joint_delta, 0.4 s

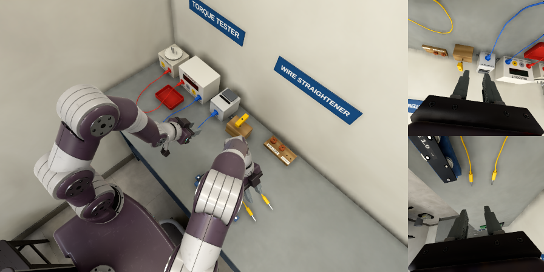R joints -26 40 11 86 146 -66 -40, 465 -119 179, -3 -59 -81, 100 -5 0, 38. L joints 5 5 28 129 -7 -30 3, 472 212 219, 74 1 -67, -1 100 0, 32. Torso joints 772. Base. Camera 181 -131 996, 34 33 -88, 74 -67 3

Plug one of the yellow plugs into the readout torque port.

R495553522479487542538500 L500501500499500500500500 B500500500
